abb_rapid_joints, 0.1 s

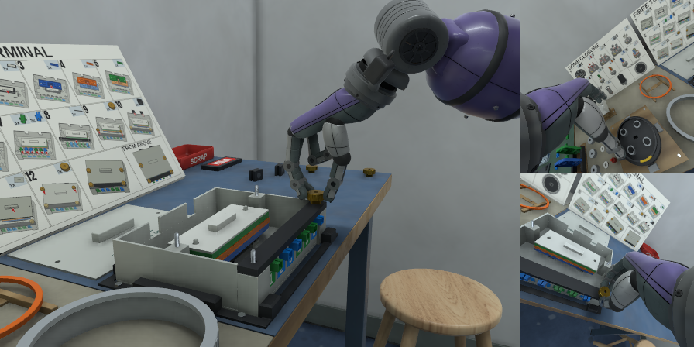R joints 3 24 -24 132 -8 -83 43, 336 -156 71, 0 1 -100, 99 -17 0, 17, tips 13 29 124, 24 62 125, 6 61 125, -10 42 57. L joints 64 91 -57 125 62 -55 43, 411 353 255, 0 0 -100, -100 0 0, 96, tips 15 12 123, 21 -106 124, 4 -106 125, -13 -107 122. Torso joints 509. Base. Camera 156 400 245, 41 -88 -25, -91 -42 -1
T_ROB_R: MoveAbsJ [2.7,24.3,-23.6,132.0,-7.6,-82.5,42.6], vmax, fine, tool0;
T_ROB_R: g_MoveTo 17.4;
T_ROB_R: Set_thumb [13.5,29.0,124.2];
T_ROB_R: Set_index [23.6,61.6,125.0];
T_ROB_R: Set_middle [6.2,61.2,124.6];
T_ROB_R: Set_ring [-9.9,41.7,56.8];
T_ROB_L: MoveAbsJ [64.3,91.0,-57.0,124.9,61.9,-54.6,43.4], vmax, fine, tool0;
T_ROB_L: g_MoveTo 96.0;
T_ROB_L: Set_thumb [15.0,12.0,123.1];
T_ROB_L: Set_index [21.1,-105.7,124.2];
T_ROB_L: Set_middle [3.9,-106.2,125.3];
T_ROB_L: Set_ring [-12.6,-106.9,121.5];
Set_torso [509.3];
Set_base [0.0,0.0,0.0];

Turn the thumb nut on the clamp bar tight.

T_ROB_R: MoveAbsJ [2.9,24.9,-23.7,132.0,-6.7,-82.3,41.6], vmax, fine, tool0;
T_ROB_R: g_MoveTo 19.3;
T_ROB_R: Set_thumb [14.2,28.8,124.0];
T_ROB_R: Set_index [23.6,63.6,125.0];
T_ROB_R: Set_middle [6.2,62.2,124.6];
T_ROB_R: Set_ring [-9.9,41.1,57.0];
T_ROB_L: MoveAbsJ [64.3,90.9,-57.0,125.0,61.8,-54.7,43.5], vmax, fine, tool0;
Set_base [0.0,-0.2,0.0];
